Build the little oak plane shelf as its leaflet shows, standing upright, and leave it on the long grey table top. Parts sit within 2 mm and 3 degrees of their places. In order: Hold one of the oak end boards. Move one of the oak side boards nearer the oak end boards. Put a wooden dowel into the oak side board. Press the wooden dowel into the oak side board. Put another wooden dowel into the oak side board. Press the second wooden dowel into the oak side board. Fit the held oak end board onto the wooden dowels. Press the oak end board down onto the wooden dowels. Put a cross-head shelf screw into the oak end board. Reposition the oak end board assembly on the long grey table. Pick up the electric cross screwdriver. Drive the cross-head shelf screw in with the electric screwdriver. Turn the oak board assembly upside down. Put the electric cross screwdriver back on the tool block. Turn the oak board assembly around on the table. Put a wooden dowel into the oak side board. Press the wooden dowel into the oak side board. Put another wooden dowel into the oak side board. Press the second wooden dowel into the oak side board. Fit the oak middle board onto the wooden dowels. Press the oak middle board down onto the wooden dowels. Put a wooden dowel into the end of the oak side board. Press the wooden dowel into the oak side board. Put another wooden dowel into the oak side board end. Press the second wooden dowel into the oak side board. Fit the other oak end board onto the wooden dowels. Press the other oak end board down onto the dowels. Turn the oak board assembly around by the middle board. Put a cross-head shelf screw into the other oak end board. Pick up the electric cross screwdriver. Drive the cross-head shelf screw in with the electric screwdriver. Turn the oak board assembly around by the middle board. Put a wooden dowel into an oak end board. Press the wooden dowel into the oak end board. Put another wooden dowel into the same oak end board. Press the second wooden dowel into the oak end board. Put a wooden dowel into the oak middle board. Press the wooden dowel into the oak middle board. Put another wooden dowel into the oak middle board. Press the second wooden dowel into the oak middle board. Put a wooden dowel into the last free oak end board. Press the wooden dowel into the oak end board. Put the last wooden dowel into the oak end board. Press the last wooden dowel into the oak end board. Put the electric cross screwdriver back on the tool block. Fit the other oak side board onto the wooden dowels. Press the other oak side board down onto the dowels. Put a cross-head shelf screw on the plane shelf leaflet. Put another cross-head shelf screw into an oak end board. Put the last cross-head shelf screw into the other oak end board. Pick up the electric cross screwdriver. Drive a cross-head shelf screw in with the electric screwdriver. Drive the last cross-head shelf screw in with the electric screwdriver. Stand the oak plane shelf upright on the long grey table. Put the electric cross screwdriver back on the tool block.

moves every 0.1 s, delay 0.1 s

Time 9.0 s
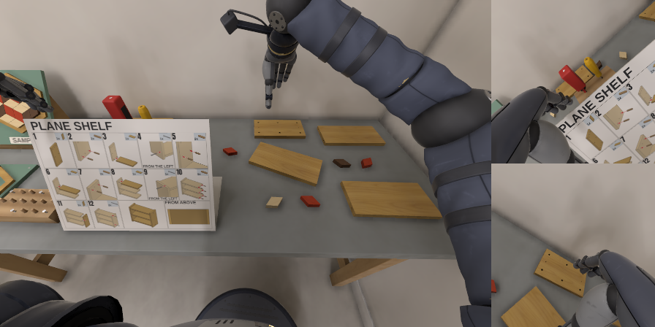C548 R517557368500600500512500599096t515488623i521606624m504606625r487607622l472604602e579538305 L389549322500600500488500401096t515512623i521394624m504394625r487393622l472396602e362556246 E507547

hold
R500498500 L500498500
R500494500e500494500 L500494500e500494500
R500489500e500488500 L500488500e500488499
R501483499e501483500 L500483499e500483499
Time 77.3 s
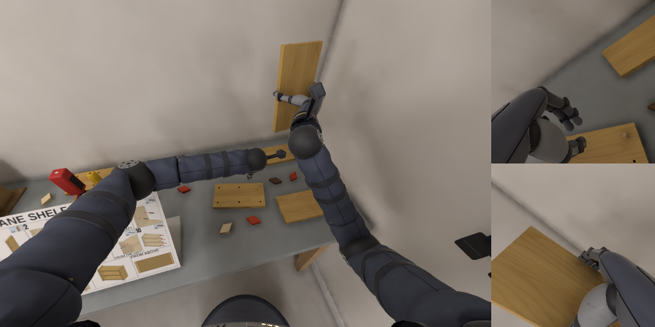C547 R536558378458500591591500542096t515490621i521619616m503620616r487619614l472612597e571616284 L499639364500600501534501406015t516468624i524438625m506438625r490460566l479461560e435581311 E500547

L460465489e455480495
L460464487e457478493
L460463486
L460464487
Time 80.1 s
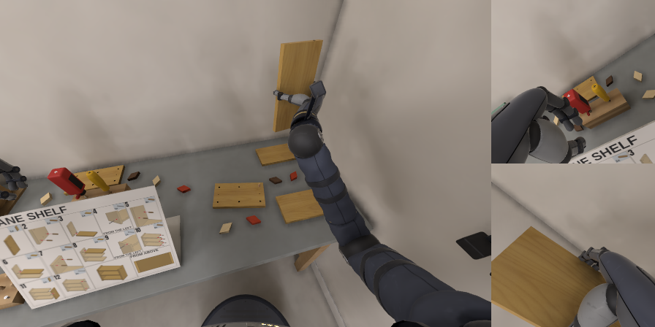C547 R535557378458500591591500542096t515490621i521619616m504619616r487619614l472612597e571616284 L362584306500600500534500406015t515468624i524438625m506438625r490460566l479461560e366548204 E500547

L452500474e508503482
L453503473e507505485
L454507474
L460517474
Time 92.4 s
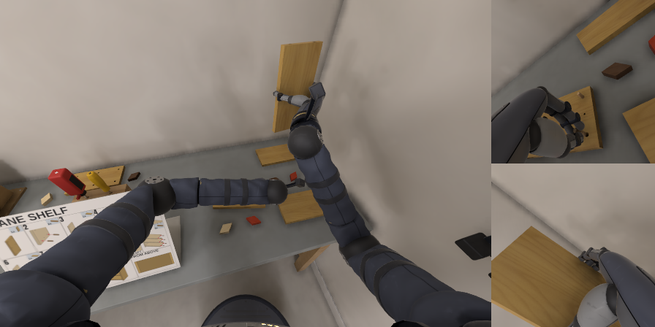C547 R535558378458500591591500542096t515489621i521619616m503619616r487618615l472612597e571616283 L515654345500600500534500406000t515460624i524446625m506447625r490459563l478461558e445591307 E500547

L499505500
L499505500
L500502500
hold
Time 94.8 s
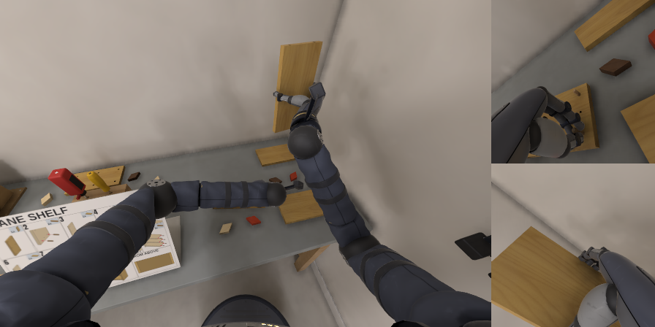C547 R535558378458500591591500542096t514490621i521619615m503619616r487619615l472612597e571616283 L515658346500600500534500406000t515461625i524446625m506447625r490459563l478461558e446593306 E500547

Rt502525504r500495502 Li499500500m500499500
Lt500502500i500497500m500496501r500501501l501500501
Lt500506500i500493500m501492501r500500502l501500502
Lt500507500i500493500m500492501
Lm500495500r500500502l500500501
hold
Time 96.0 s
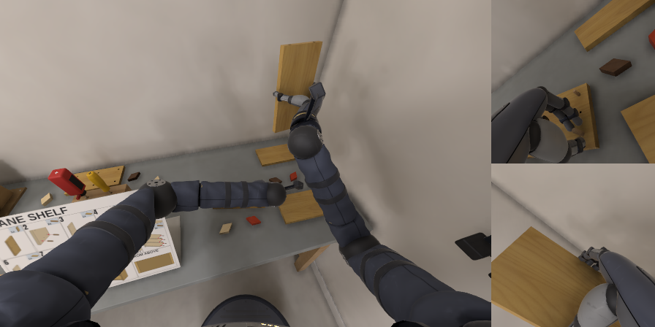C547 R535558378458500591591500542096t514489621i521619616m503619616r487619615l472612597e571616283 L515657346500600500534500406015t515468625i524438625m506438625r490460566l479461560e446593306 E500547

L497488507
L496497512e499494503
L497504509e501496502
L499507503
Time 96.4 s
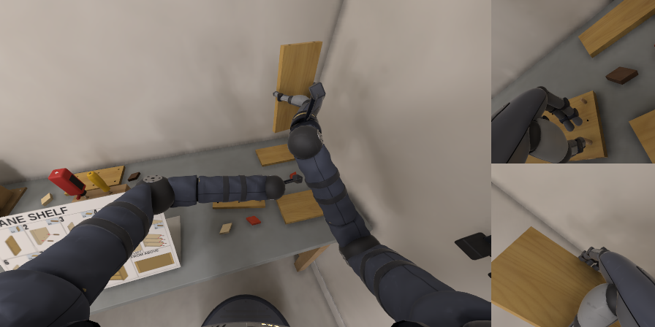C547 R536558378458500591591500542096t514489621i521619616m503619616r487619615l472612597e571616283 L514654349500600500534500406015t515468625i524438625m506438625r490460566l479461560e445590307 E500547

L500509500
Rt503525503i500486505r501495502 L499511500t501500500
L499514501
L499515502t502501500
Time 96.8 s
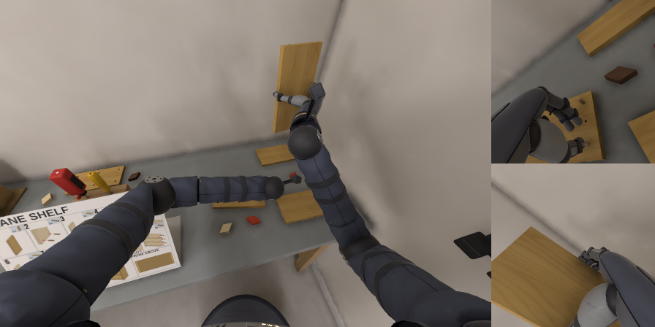C547 R535558378458500591591500542096t515490621i521619615m503619616r487619615l472612597e571616284 L514656351501600500534500406015t513468624i524438625m506438625r490460566l479461560e445591308 E500547

L498514501t503501500
hold
Lt504500501
Lt505500502
hold
Lt506500502
R500500503499499500500 L498510500t506504501i500497500m500497500
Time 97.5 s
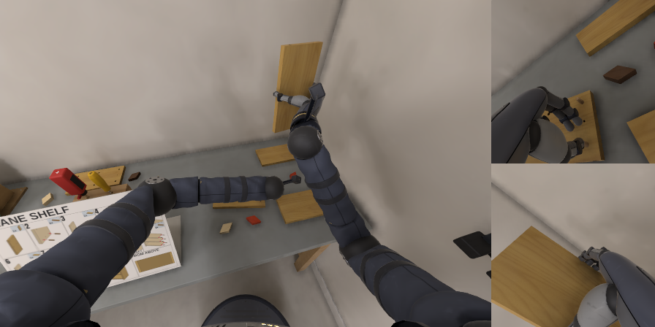C547 R536558378458500591591500542096t515490621i521619615m503619616r487619615l472612597e571616284 L514656351501600500533500406015t513468624i524438625m506438625r490460566l479461560e446591308 E500547

R498499500496495500500t501525504i500486506 L497498499
R496497495492491500500 L495483497501502501500t506505501i500498500
R494493490489488501500 L488468492504507502500t502503500
R492491486488487501500 L478461485506512503500t497500500e465478508
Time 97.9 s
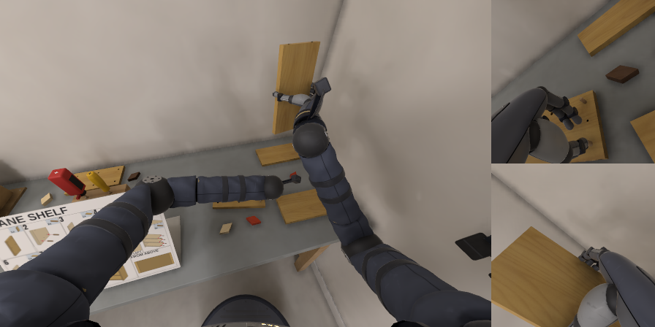C547 R534558376452505588588503548096t515489621i521619616m503619616r487619615l472612597e573615284 L513653349500600500532500405021t519471625i524435625m506435625r490460566l479461560e443590307 E500547

R490491485488486500500 L471461481507515504500t496499499e459475506
R490492487488485500500 L470463481506516504500e457476502
R491494489487485500500 L471470479504517503500e458478498
R493497490488485500500 L473478475502517502500
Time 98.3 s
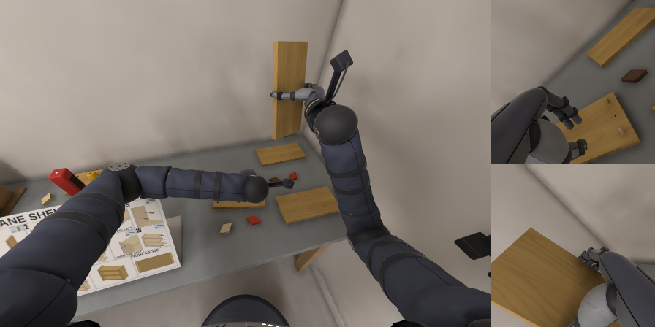C547 R530555370434519573576515564096t514489621i521619616m503619616r487619615l472612597e576610290 L502636343496599510512511401021t516471624i524435625m506435625r490460566l479461560e427580310 E500547

R493506489491484501500 L476489470499517501500
R492517488495483503500 L478499466497517501500
R494533489501483504500 L481509463494516500500e466496484
R496545491506484505500 L484515463492515499500e469498483
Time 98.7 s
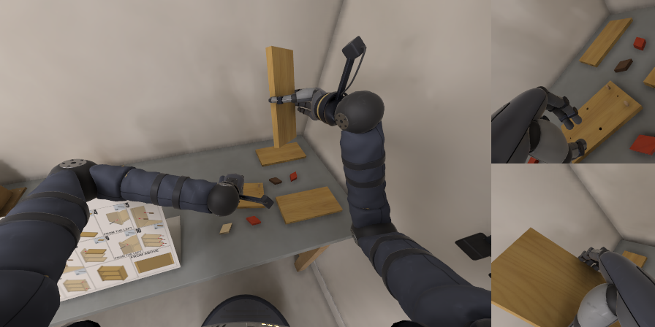C547 R526559365419527551557526578096t514489621i521619616m503619616r487619615l472612597e579609289 L491631330497599512486511402021t516471624i524435625m506435625r490460566l479461560e408575305 E500547

R498551492508485506500 L487516467492513499500e475500484
R498552492510485507500 L490513474494510499500e481500487
R497552492511485508500 L494507485496506499500e490500492
R497552493510486508500
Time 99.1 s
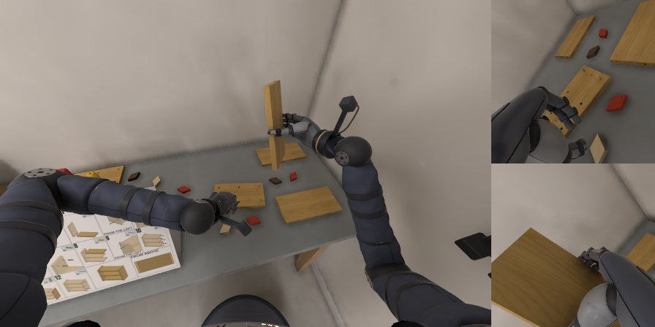C547 R523580360406514532534520592096t514489621i521619616m504619616r487619615l472612597e585622267 L485637316500600502467502406021t515471624i524435625m506435625r490460566l479461560e397575299 E500547

R498547494509488507500
R499541495508490505500
R499539496507490505500e500502491 L500500500
R498540496507490505500e472516491
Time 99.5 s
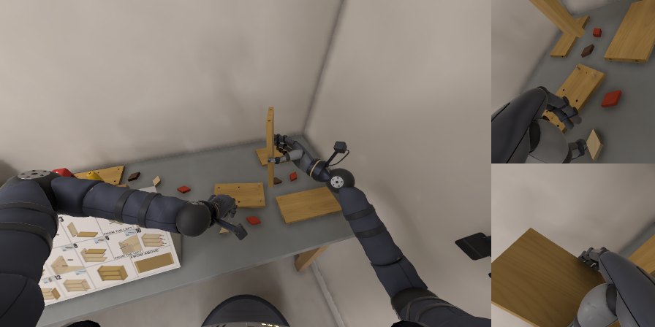C547 R522600357401501514514509599096t514489621i521619616m503619616r487619615l472612597e594622254 L485638315500600500465500406021t515471624i524435625m506435625r490460566l479461560e396574298 E500547

R496540495508489505500e458520494
R489536495507491505500e463514499
R482531497504495503500
R484520498502498501500
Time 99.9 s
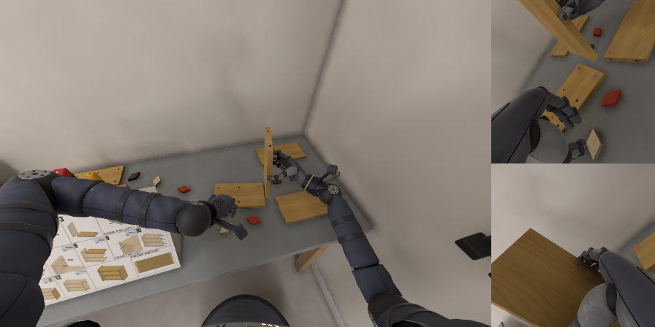C547 R520618355400493499499499600096t514489621i521619616m503619616r487619615l472612597e580629252 L485638315500600500465500406021t515471624i524435625m506435625r490460566l479461560e396574298 E500547

R493507498
hold
hold
R501503500499500501500
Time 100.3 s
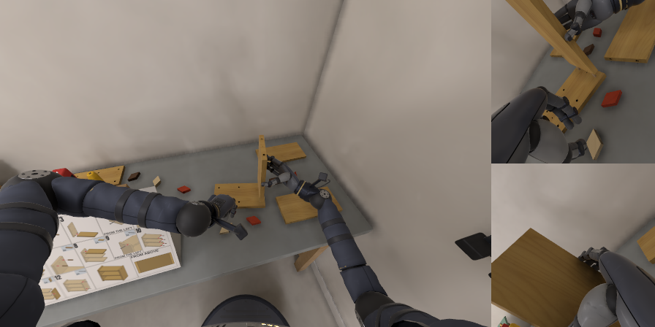C547 R516623354400492497497498600096t514489621i521619616m503619616r487619615l472612597e575630252 L485638315500600500465500406021t515471624i524435625m506435625r490460566l479461560e396574298 E500547

R501506500499499502500
R500504499t503525503m500495501r500496502
R500501499500500501500
hold
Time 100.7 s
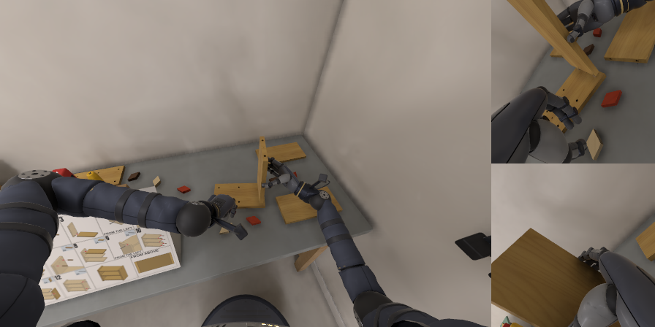C547 R516625354401490496497499600096t514489621i521619616m503619616r487619615l472612597e574630252 L485638315500600500465500406021t515471624i524435625m506435625r490460566l479461560e396574298 E500547

hold
hold
R500501500501500501500
hold
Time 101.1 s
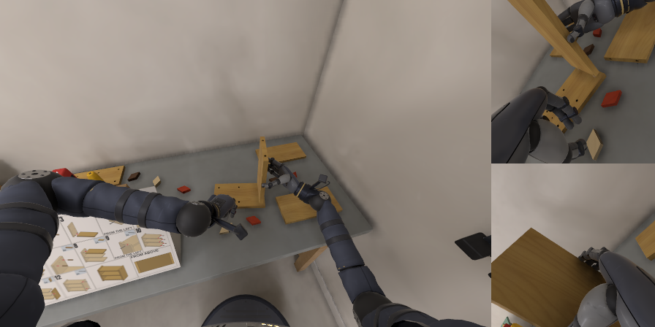C547 R516625354401489497497499600096t515490621i520619616m503619616r487619615l472612597e574631252 L485638315500600500465500406021t515471624i524435625m506435625r490460566l479461560e396574298 E500547

R499501499
R499502499
R500503499
R500502500
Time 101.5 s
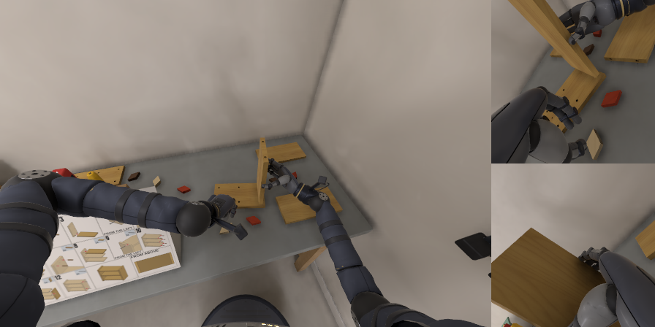C547 R516626354401488497497498600096t515490621i520619616m503619616r487619615l472612597e573631252 L485638315500600500465500406021t515471624i524435625m506435625r490460566l479461560e396574298 E500547

R500502500
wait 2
Rt500518503i501489504m501496501
Rt500506502i500496502m500499501r500499501
Rt500499500i500501500m500501500r500501499l500501499
Rt500498499i500502498m500502498r500502498l500502498
Rt500497498i500503497m500503496r500503497l500504497
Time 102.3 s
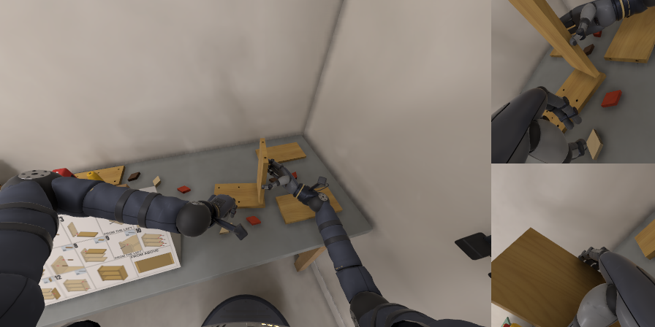C547 R516627354401488497497498600096t516488621i521620615m503620616r487620614l472612597e572631252 L485638315500600500465500406021t515471624i524435625m506435625r490460566l479461560e396574298 E500547

R500501500t502496498i500504496m500504496r500504497l499506495
Rt497487494i500506496m500506496r500507495l498509491
Rt497486494i500503498m500503499r500505496l498508492
Rt499487493
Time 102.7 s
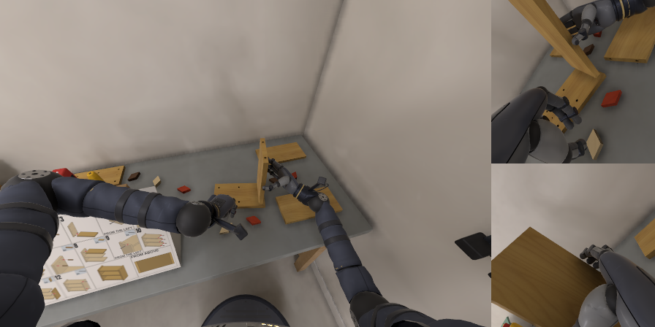C547 R516627354401488497497498600096t516482618i521625611m503625611r487625610l471617592e572631253 L485638315500600500465500406021t515471624i524435625m506435625r490460566l479461560e396574298 E500547

Rt501493495m501500501r500500499
Rt501496497
Rt501498498
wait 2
R509498500
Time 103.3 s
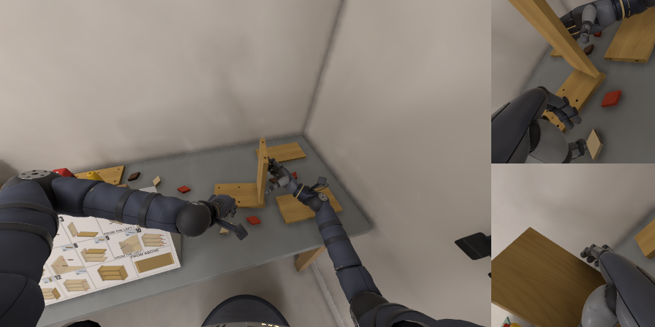C547 R516627354401488497497498600096t515468610i521626610m504627612r487627608l470622587e572631252 L485638315500600500465500406021t515471624i524435625m506435625r490460566l479461560e396574298 E500547

R518496500
R520496500
R518497500
R511498501
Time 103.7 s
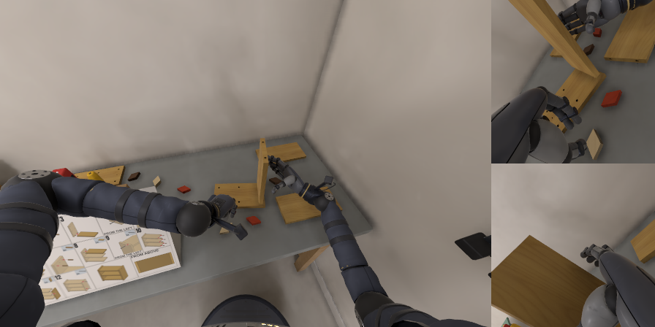C547 R522626354401488497497498600096t515467610i521626610m504627612r487627608l470622587e575630252 L485638315500600500465500406021t515471624i524435625m506435625r490460566l479461560e396574298 E500547

hold
hold
hold
hold
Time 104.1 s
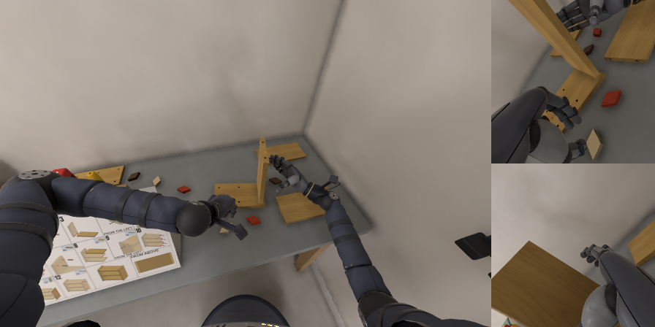C547 R525626354401488497497498600096t515467610i521626610m504627612r487627608l470622587e577630252 L485638315500600500465500406021t515471624i524435625m506435625r490460566l479461560e396574298 E500547

Rt500502502i500497503m500499501r501498501
Rt500507507i501491508m501494505r500480507l501493507
Rt501514510i502486511m501487510r501435499l503461519
Rt502516510i502484510m502483511r502423473l507427503
Rt500513506i502487506m501486508r502443455l508428469
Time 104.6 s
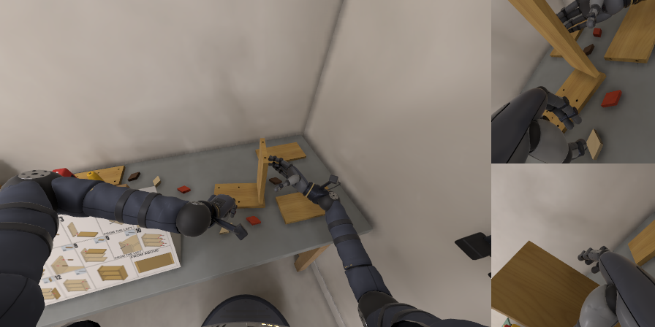C547 R525626354401488497497498600096t515474617i522619618m505621617r487598615l471609598e577630252 L485638315500600500465500406021t515471624i524435625m506435625r490460566l479461560e396574298 E500547

R500500499i501493503r502477465l505459457
Rr501495485l501491472
R500500500r501499496l500500489
Rr500500498
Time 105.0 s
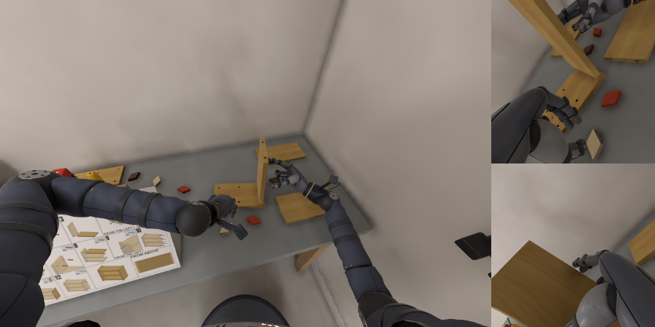C547 R525626354401488497497498600096t516488623i524607624m506607625r490541571l478538564e577630252 L485638315500600500465500406021t515471624i524435625m506435625r490460566l479461560e396574298 E500547

Rr500500496l501500497
Rr500500498
Rr500500498
Rr500500498
